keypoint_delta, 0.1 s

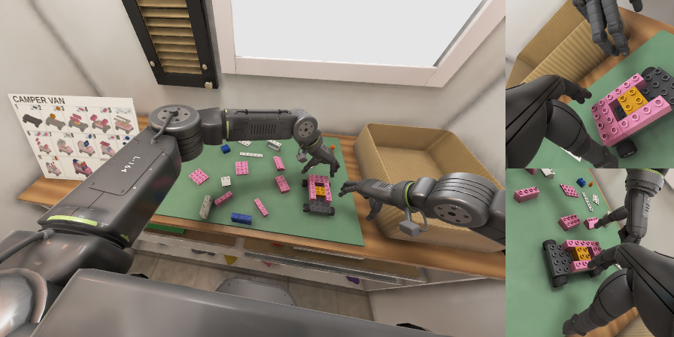R 285 430 213, 0 100 0, -53 0 85, 74, tips 12 -4 104, 20 83 105, 5 83 105, -9 34 56, -18 33 50. L 216 447 340, -1 100 -2, -100 -1 8, 81, tips 12 7 104, 20 -86 105, 5 -88 106, -8 -34 52, -18 -34 46. Base. Head 8 51. Camera 537, 0 78 62, 100 0 0

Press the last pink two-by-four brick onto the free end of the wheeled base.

R466501523495500502507501499t500500500i500499500m500501500r500500499l501500499 L453495533511499465497499523t500498500i500502500m500504500r500500502l501502503 B500500500 E499500
